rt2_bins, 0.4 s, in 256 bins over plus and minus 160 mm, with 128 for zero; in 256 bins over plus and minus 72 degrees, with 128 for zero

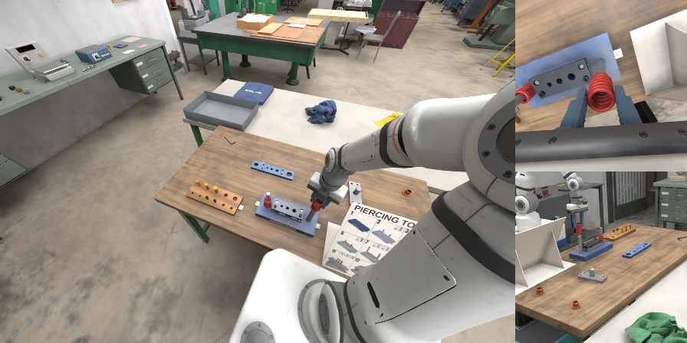R 363 107 198, -1 0 -100, -21 -98 1, 35. Base. Camera -9 182 766, 56 26 -78, 42 -91 0

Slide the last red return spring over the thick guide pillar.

0 129 127 118 129 128 128 197 128 128 128
